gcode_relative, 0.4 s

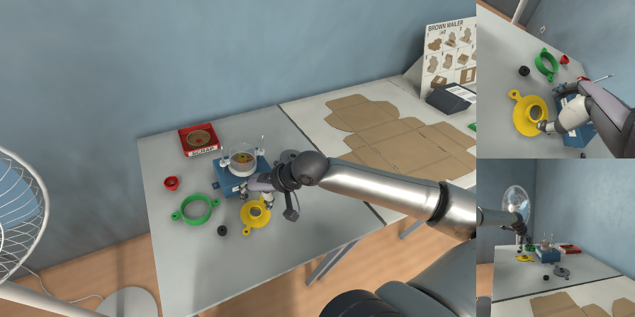R 395 -195 67, 0 0 -100, 75 66 0, 52, tips 13 8 105, 20 72 106, 5 72 105, -8 34 56. Base. Head -22 48. Camera 123 -32 580, 62 -26 -74, -38 -92 0

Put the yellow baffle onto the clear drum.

G91 G1 X0.4 Y-0.1 Z-6.5 A0.1 B-0.1 C0.1 S51.8
